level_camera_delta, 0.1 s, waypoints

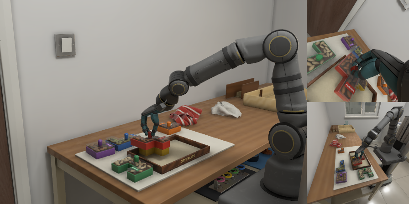R -8 386 1049, 0 100 1, -78 0 63, 8, tips 12 29 104, 21 50 105, 5 49 105. Base. Camera 498, 0 25 97, 100 -1 0

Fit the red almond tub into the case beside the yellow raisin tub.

R500506496500500500492t502515495i497490496m500495498 B500500500
